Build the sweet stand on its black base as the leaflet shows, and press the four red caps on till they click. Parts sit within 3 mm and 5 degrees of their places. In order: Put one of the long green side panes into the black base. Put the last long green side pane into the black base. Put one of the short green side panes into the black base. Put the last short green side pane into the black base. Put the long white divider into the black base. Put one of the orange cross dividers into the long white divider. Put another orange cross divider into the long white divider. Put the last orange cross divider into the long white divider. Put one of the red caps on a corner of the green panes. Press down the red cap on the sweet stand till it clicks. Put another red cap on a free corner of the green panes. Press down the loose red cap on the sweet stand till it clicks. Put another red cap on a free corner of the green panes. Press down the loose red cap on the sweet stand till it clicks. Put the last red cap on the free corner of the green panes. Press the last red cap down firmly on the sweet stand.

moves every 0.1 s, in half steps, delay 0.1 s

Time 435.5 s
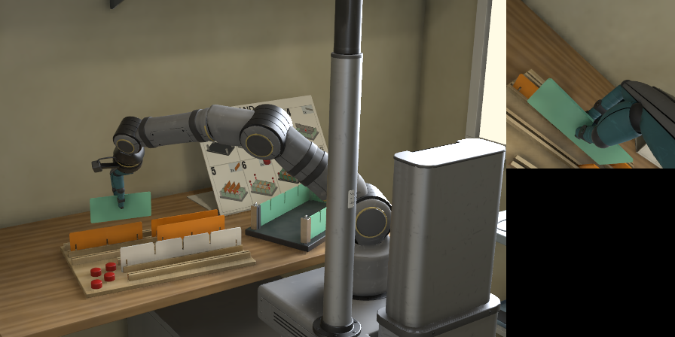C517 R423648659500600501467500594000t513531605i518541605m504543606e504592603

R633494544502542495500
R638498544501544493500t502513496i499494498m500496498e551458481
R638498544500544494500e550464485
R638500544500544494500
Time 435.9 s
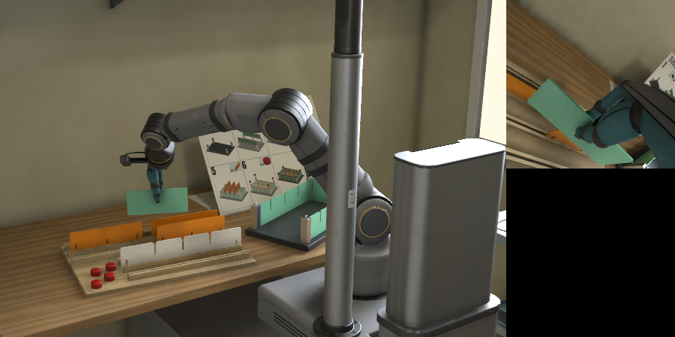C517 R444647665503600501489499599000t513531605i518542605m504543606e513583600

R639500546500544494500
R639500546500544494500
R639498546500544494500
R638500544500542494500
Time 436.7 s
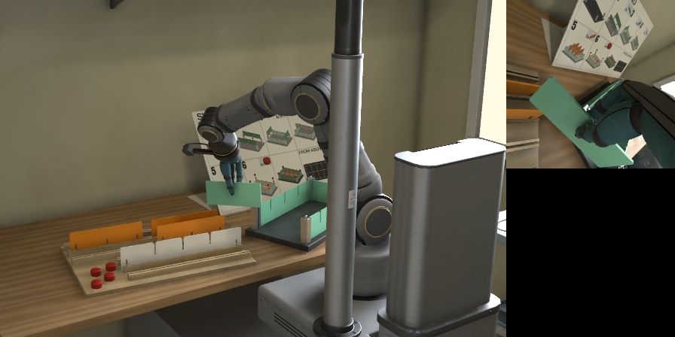C517 R489647678508600498537499593000t513532605i517542605m504543606e529574601

R633504544497542493500
R613508537498536494500
R588510528498528496500e503498507
R555508518
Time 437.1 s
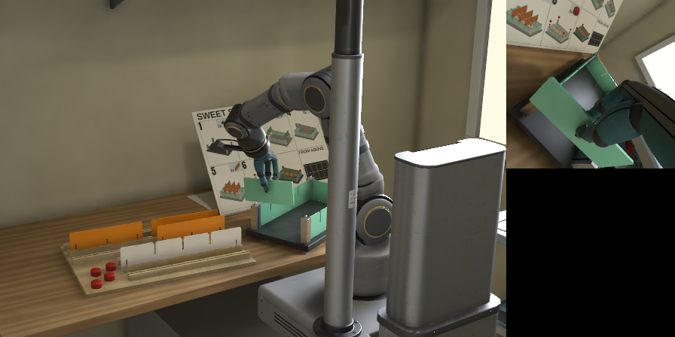C517 R509648684510599494556499583000t513532605i517542605m504543606e535572605

hold
R510502504
hold
hold
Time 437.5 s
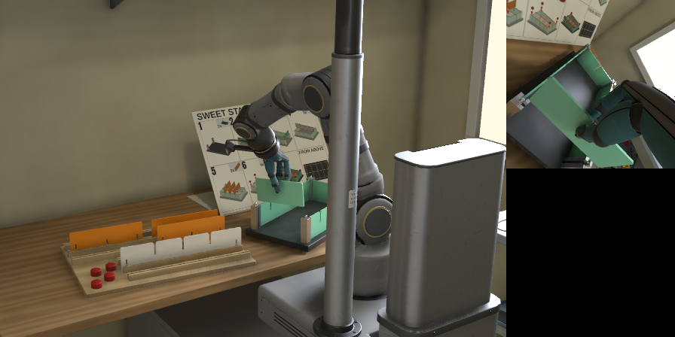C517 R515649686511599494560499580000t513532605i517542605m504543606e535572605

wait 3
R498500501
hold
Rt503513495
hold
R501500502
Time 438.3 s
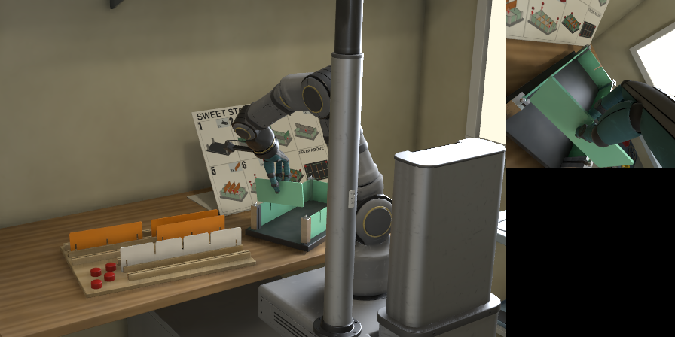C517 R514649686511599494560498580000t513532605i517542606m504543606e534572605

hold
hold
R505502502502490504500
R511506500504482505500
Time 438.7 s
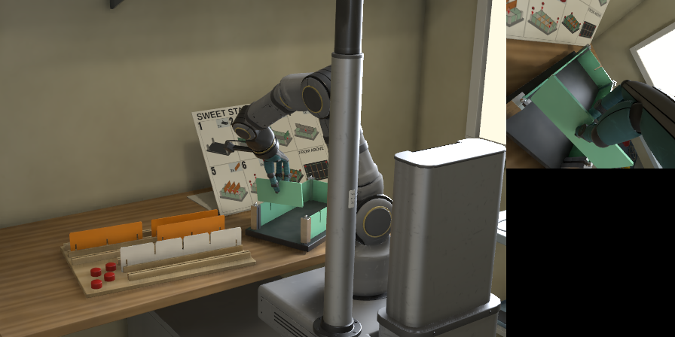C517 R514649686510599494560498580000t513532604i517543606m504542606e535572605

R511508500503482503500
R506512500
R503516501
R503520501
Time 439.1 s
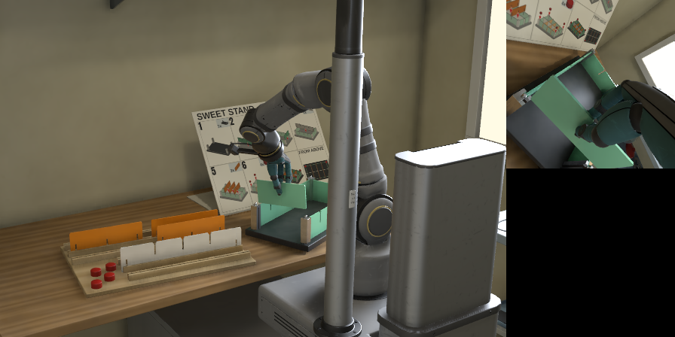C517 R516651686509599497553498585000t513532604i517543606m504542606e541570606

R503520501
R501520502498500501500
R499516503
R497512503502500504500
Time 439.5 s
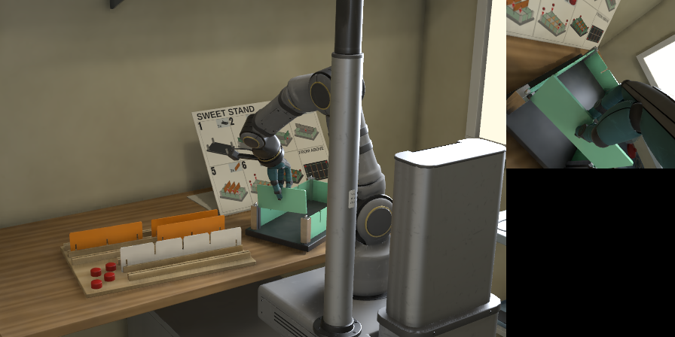C517 R516654685510599496553498585000t513532604i517543606m504543606e538571605

R499512503505500507500
R503512501507500510500
R506514498507500512500
R507514497507500512500
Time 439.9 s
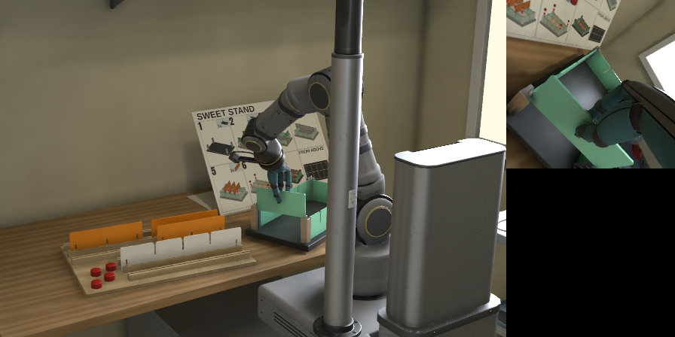C517 R515656686506600499553498585000t513532604i517543606m504542606e537571605

hold
Rt501513496
hold
hold
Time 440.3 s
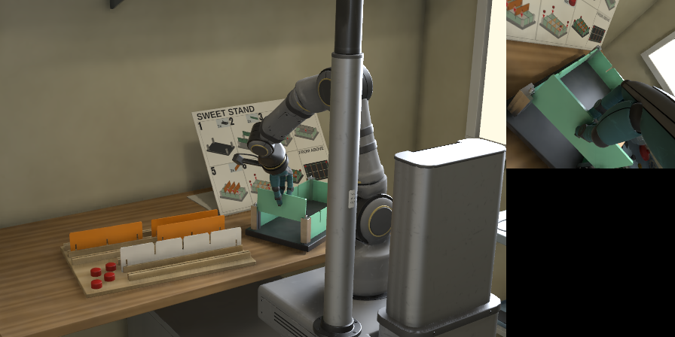C517 R516658685502600502553498585000t513532605i517543606m504542606e542570606

hold
R502516499506500498500
R503534497510498493500
R503550497510498493500
R504556498
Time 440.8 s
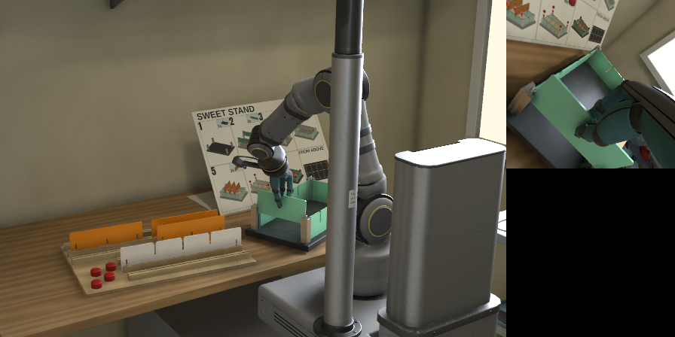C517 R516659685502600504553495585000t513532605i517543606m504542606e539571605

R504552500
R505544502
R505534502
R505524502
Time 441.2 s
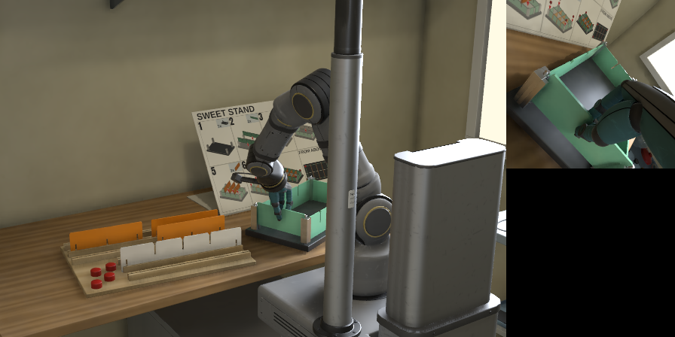C517 R516668685504600507552492585000t514532605i517542606m504542605e528574602

R505514502
hold
hold
Rt500513495i500494498
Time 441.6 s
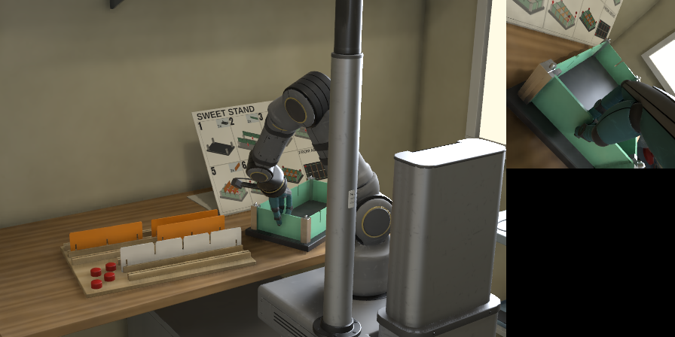C517 R516670685504600507552492585000t514532605i518542606m504542605e526575603

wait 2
R505506502t500507498i499497499m500499499
Rt500500501i499500500m500500501
Rt500499500i500501500m500501500
Rt500499500i500502501m500502500
R503498501t500499499i500503500m500503499
R501490502t499498499i500507501m500504500
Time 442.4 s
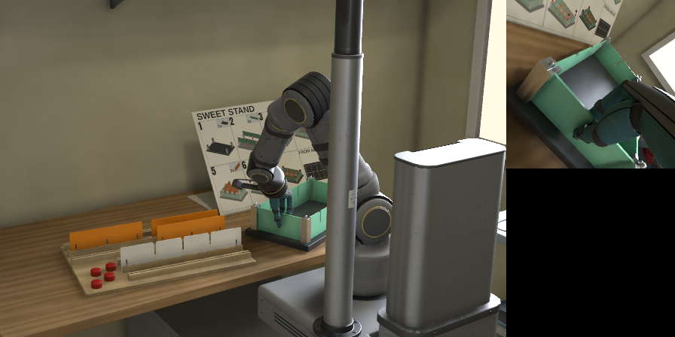C517 R516671685504600507552492585001t514529605i518542606m504543605e525576603

R501472502t499493499i500511500m500510500
R498454501t498487499i500514500m500512500
R485434491500494500500t499490499m500511500
R469424483498486501500t499497500e601470512
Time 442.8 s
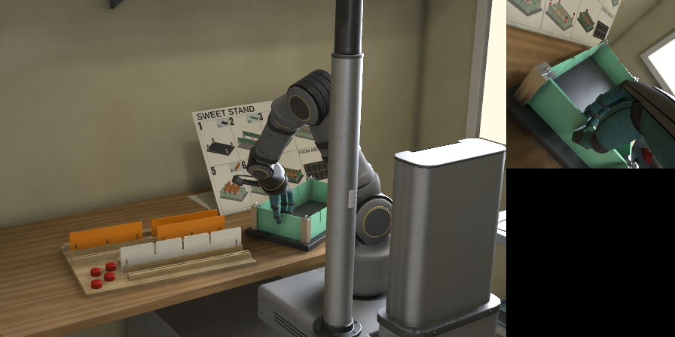C517 R516667685504600507552492585017t513522604i518553606m504552605e529574602

R445436467498472501500e580478499
R424458454496462500500e544490481
R406476442496454500500e515498470
R398484439496450502500e509500475
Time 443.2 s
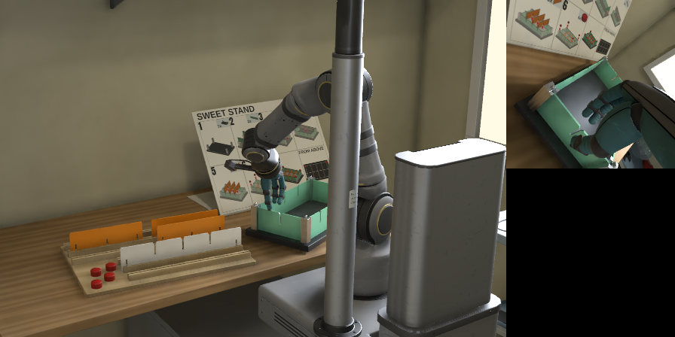C517 R509657681503600506541493591027t512519604i518559606m504558605e541570602

R396490438496448502500e509500490
R396494438496448502500
R396498438496448500500
R396500438496450500500e489502505
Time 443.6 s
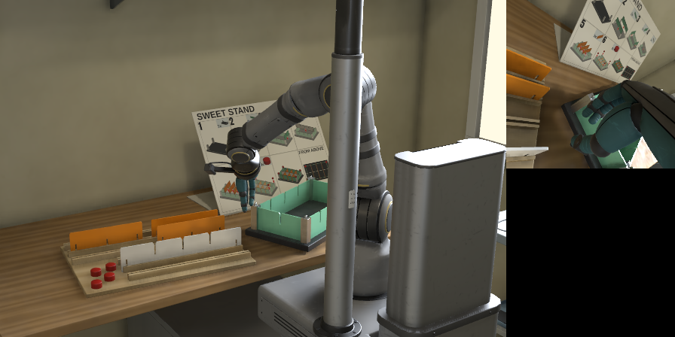C517 R492655671501600505514495599027t512519604i518559606m504558605e543570599

R396504438494450500500e475506491
R394506438494450500500
R394514438494448500500
R397522441496450500500
